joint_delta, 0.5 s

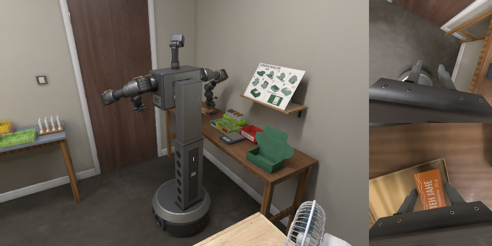R joints 55 78 -96 84 -51 -17 6, 332 -677 41, 0 -24 -97, -100 0 0, 67. L joints 64 32 -82 118 -71 -39 -19, 477 114 149, 34 -29 -90, -8 -96 28, 40. Torso joints 853. Base. Camera -1312 952 928, 73 -55 -41, -61 -79 -1

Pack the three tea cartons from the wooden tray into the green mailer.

R484486496481521503497500 B500500500
